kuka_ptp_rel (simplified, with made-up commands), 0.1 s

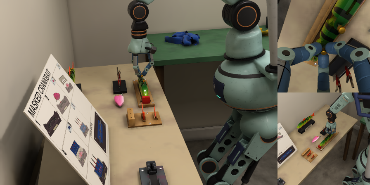R joints -3 18 123 -2 31 4, 384 20 914, 1 -1 -100, 100 2 1, 7, tips 0 -12 146, 10 6 146, -10 5 146. Torso joints 274. Base. Camera 478 1419 1398, -5 -93 -38, -100 8 -6

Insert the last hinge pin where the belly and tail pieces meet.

PTP_REL {A1 0.00, A2 0.01, A3 0.03, A4 0.00, A5 -0.05, A6 0.00}
GRIP(13.3)
